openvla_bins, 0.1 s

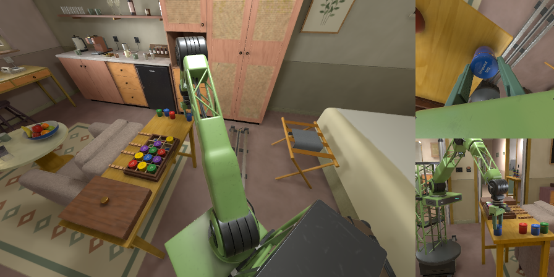R -164 -199 1217, 0 72 70, 86 -36 37, 49. Base. Camera 754, 0 -72 -70

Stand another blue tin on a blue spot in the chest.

128 125 125 128 128 128 98 128 128 128
